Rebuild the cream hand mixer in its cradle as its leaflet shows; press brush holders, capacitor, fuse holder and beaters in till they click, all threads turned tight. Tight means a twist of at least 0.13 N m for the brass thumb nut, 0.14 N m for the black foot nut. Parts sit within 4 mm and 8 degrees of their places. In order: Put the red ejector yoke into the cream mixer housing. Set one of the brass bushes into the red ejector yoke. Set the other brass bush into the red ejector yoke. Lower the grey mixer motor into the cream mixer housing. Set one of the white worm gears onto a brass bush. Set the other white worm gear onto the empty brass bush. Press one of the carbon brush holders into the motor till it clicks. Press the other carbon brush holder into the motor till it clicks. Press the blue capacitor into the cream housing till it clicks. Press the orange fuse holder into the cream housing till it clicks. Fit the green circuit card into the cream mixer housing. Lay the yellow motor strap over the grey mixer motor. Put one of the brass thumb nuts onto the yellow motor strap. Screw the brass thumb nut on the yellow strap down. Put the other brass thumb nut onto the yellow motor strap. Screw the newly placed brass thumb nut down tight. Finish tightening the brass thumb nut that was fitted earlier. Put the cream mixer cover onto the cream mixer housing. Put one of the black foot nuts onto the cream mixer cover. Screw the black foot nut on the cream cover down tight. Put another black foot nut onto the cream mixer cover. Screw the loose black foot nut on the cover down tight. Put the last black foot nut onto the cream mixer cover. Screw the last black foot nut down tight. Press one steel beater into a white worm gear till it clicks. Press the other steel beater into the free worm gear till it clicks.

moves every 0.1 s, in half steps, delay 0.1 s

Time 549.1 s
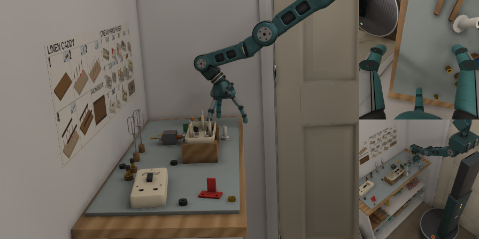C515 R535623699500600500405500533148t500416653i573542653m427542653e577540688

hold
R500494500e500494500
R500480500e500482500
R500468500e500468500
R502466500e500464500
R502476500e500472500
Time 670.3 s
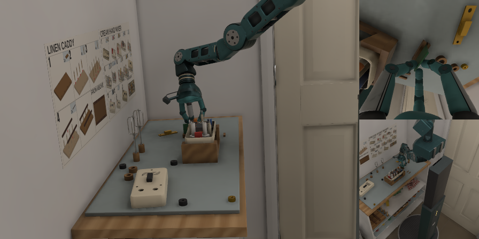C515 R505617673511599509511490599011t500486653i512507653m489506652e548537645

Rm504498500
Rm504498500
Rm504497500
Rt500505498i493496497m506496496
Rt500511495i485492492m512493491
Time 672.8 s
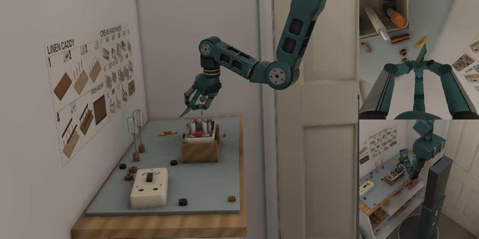C515 R505596670448569550440429536001t500487652i509505651m498501649e576566615

R503474486526448481500
R501472488524448479500
R503476486523448476500
R504478484523448474500
R504478484521448472500
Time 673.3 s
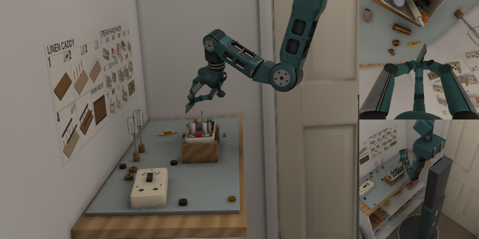C515 R506589666439570537422440485001t500487652i509505651m498501649e579567612

R502476486519448470500
R500474486519448470500
R498474484518450468500
R498474480516450467500
R500476478516450466500
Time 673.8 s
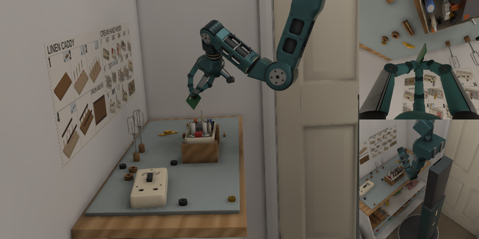C515 R506583661446581522427468439001t500487652i509505651m498501649e575566613

R501476474514448465500
R499478470512450465500
R498484464510450465500
R497494457506448464500
R497508453500450464500
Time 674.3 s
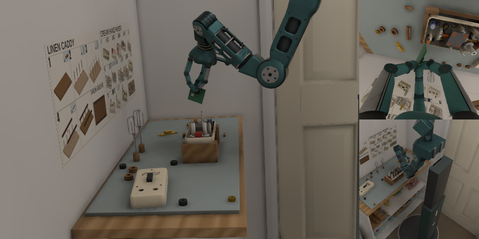C515 R507578653467594511459496409001t500487652i509505651m498501649e568564612

R499522456498456466500
R501532470495468473500
R502532484494480481500
R503520494497492490500
hold
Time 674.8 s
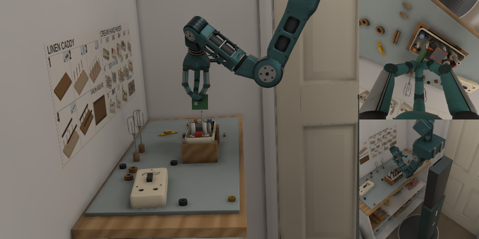C515 R507585644490599501488500401001t500487652i509505651m498501649e565562610

R500502500
hold
hold
R498502496503508494500
R499504494503514490500
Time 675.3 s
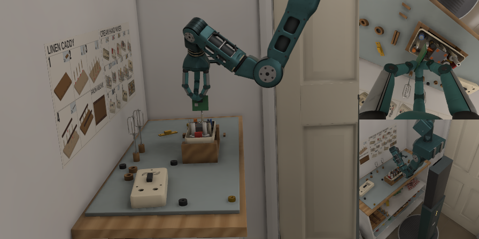C515 R507585644490600502487501401001t500487652i509505651m498501649e565563610

R498502496503510492500
R498500498
hold
hold
hold
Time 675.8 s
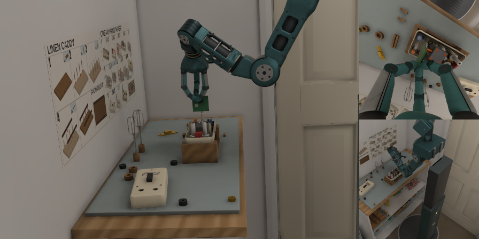C515 R507586643495600504482503402001t500487652i509505651m498501649e562561610

hold
R500524500
R498546500
R500554500502500500500
R500546500
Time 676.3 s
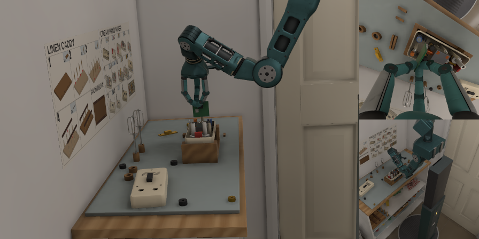C515 R507592643495600504481503402001t500487652i509505651m498501649e564562609

R500534498
R500522500
R500510500
hold
hold
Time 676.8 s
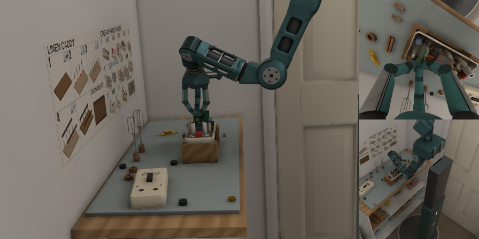C515 R507599643495600505482504402001t500487652i509505651m498501649e567564608

R500500500
R500502500500502498500
R500504500
R500504500
R500508500
R500512500
hold
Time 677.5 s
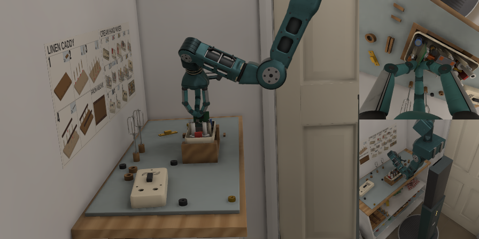C515 R507600643496600505481504402001t500487652i509505651m498501649e567564608

hold
R500500500
hold
R500498500
R500490500
R500484500
R500488500
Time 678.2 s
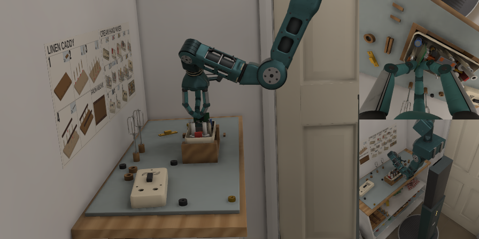C515 R507600643496600505481504402001t500487652i509505651m498501649e567564608

hold
hold
hold
R500490500
R500478500
R500466500
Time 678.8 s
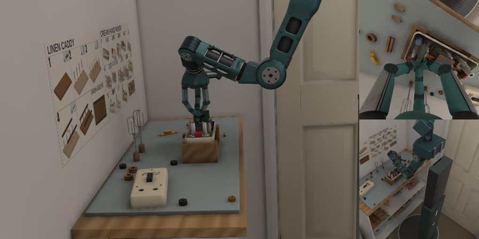C515 R507598643496600505481504402001t500487652i509505651m498501649e566563608

R500460500
R500456500
R500462500
R500478500
R500492500
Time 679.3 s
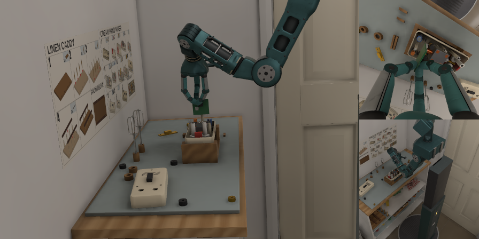C515 R507588643496600505481504402001t500487652i509505651m498501649e563562609

hold
hold
R500484500500488500500
R500468500500476498500
R500458500502466498500
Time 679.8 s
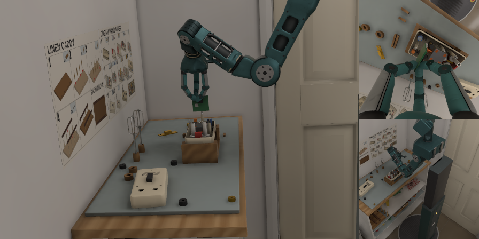C515 R507585643496600505487504401001t500487652i509505651m498501649e562561609

R500456500502462498500
R500460500500466498500
R500468500500474498500
R500482500500486500500
R500494500
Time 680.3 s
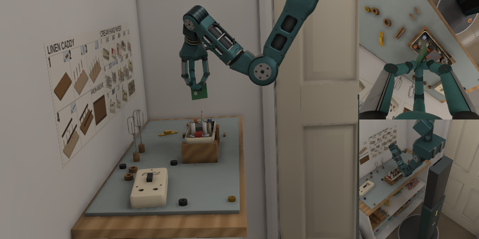C515 R507575643496600505515505401001t500487652i509505651m498501649e561561610

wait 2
B500500501
B500500506
B499500513
B498500521
B498500527
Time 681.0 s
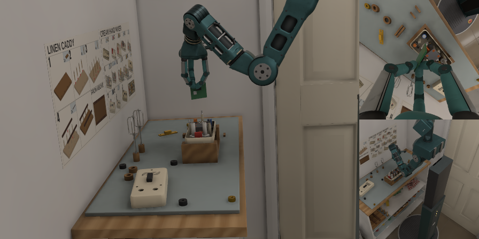C515 R506574641496600504517505402001t500487652i509505651m498501649e561561609

R500498498 B498500534
B498500540
B497500546
R500500498 B497500551
R500500498 B496500557
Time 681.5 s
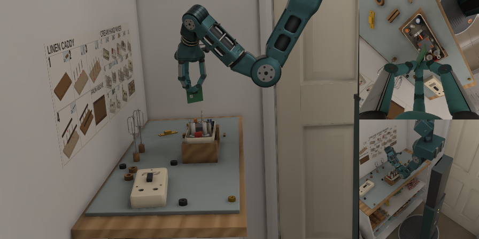C515 R503574626495600504530505405001t500487652i509505651m498501649e561561601

B496500562
B495500566
B495500570
B495500574
R500500500500498500500 B495500578
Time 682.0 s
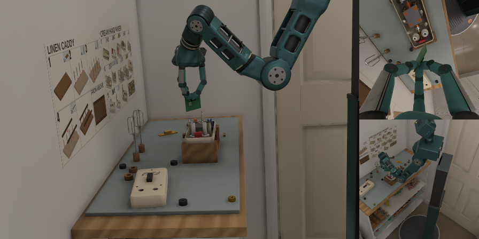C515 R502574597494600503551505414001t500487652i509505651m498501649e564561587

B495500580
B495500582
B495499584
B494499586
B494499586
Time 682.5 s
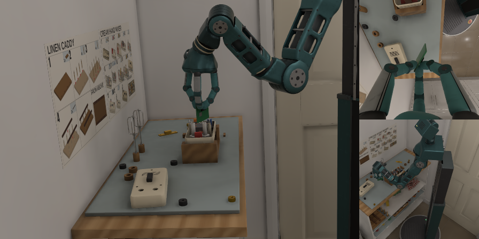C515 R510574562494600501575505434001t500487652i509505651m498501649e573561571

R502498500 B494500585
B494499585
R500500500 B494499585
B495499583
B495499580
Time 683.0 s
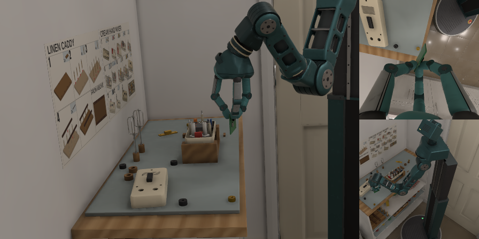C515 R530574530494600499592505461001t500487652i509505651m498501649e586561558

B495499577
B495500573
B496500569
B496500566
B496500562
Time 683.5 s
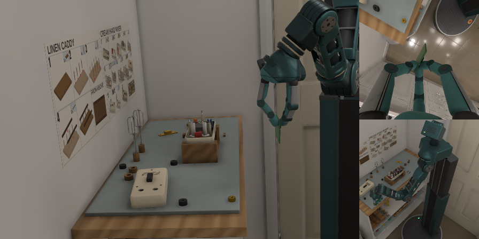C515 R556574507494600497599505489001t500487652i509505651m498501649e602561550

B496500556
B497500550
R498500502 B497500544
B497500538
B498500532
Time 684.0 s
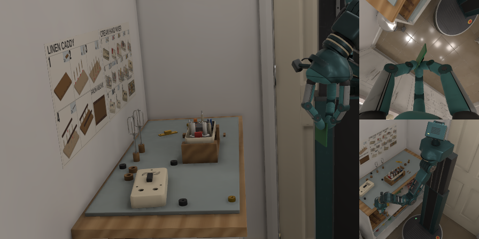C515 R577574496495600496599505509001t500487652i509505651m498501649e614561548

B499500525
B499500518
R498500500500502500500 B499500512
hold
B494500501
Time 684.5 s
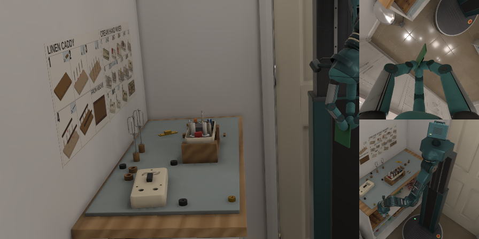C515 R587574493495600496598505517001t500487652i509505651m498501649e619561547

B482500499
B469500499
B457500500
B448500500
B441500500
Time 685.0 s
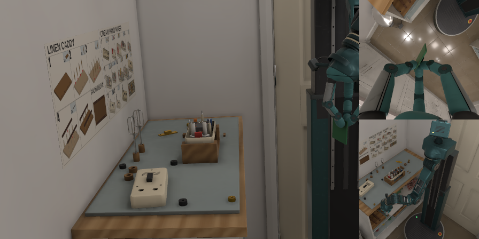C515 R588575503495600496598505517001t500487652i509505651m498501649e620561559

B437500499
B437500499
B440500500
B446500500
B455500500
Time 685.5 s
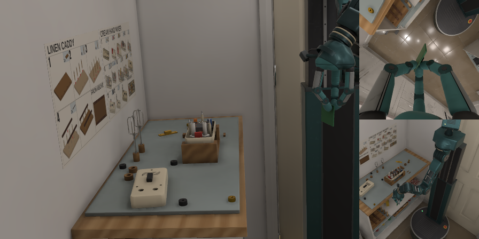C515 R591574537495600496598505517001t500487652i509505651m498501649e623561591

B466500500
B478500500
hold
B499500496
B501500490
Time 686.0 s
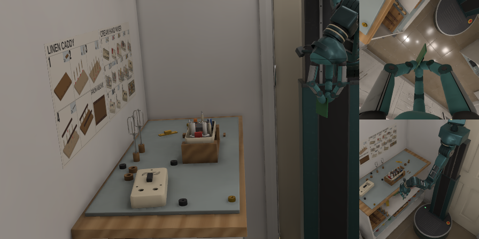C515 R593574554495600495598505517001t500487652i509505651m498501649e625561607

B501500482
B501500475
B500500468
R498498504 B499500462
B500500456
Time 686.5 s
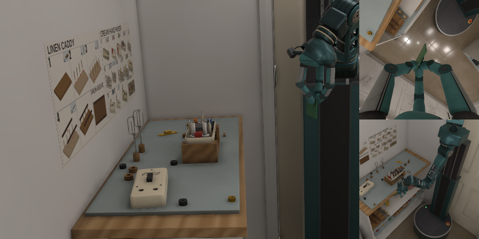C515 R585574556495600496599505510001t500487652i509505651m498501649e621561608

B500500451
B500500445
B500500440
B500500435
B500500431
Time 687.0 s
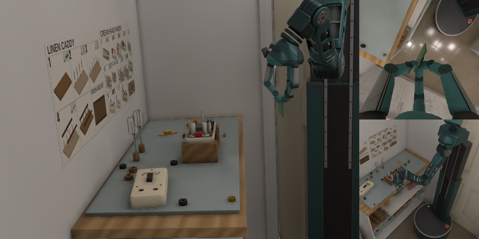C515 R565574568494600497599505491001t500487652i509505651m498501649e610561612

R500500502 B500500427
B500500423
B500500420
B500500418
B500500416
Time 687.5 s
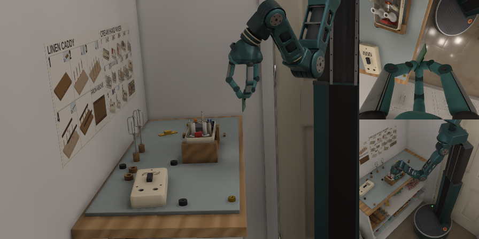C515 R541574592494600499593505464001t500487652i509505651m498501649e596561622

B500500416
B500500415
B500500414
B500500414
B500500416
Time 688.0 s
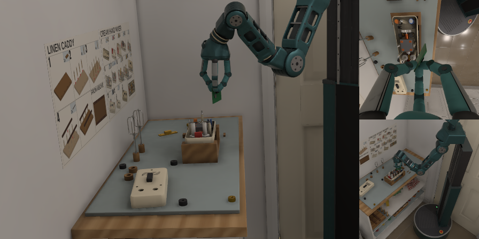C515 R522574626494600501577505436001t500487652i509505651m498501649e584561637

R500500502 B500500417
B500500419
B500500423
B500500426
R500498498 B500500430
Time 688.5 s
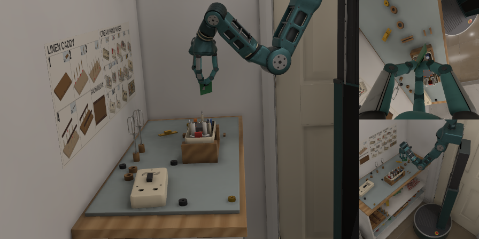C515 R515574663494600502554505416001t500487652i509505651m498501649e578561654

B500500434
B500500438
B500500444
B500500449
B500500455
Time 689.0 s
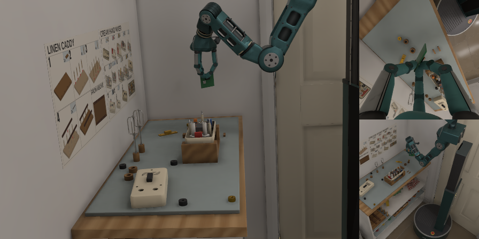C515 R518574692495600504532505405001t500487652i509505651m498501649e577561669

R500500498 B500500461
B500500468
B500500475
B500500482
B500500488
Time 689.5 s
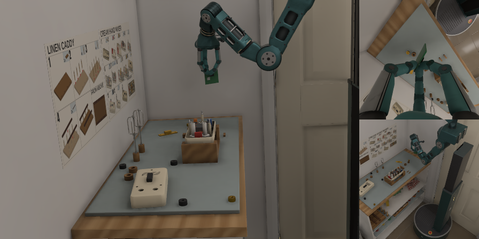C515 R523574708496600504519505402001t500487652i509505651m498501649e578561677

R498500498
hold
hold
hold
hold
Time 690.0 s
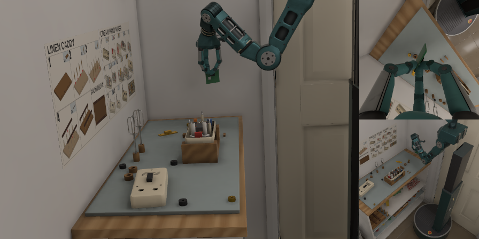C515 R523574710496600505517505402001t500487652i509505651m498501649e578561678

hold
R497510490497514510500
R494520479492528519500
R491528473487538527500
R489530471484546534500
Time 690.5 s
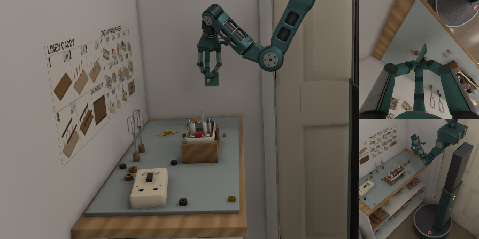C515 R522577707487599502503502400001t500487652i509505651m498501649e580562677

R489532471480548538500
R489530473478548538500
R488528477476548536500
R488524477474548535500
R490522479472548533500
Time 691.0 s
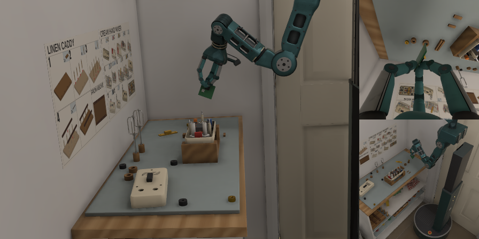C515 R518585699454589496463477410001t500487652i509505651m498501649e590566674

R492520479469548531500
R492518481467550529500
R492518483465550524500
R494518481464550520500
R494516481464550518500
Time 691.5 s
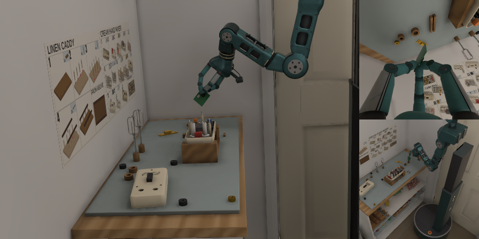C515 R515590694431573499439442446001t500487652i509505651m498501649e600569672

R492514483462550516500
R490514485462550514500
R492516485461550510500
R492516483459550506500
R492516483460552502500
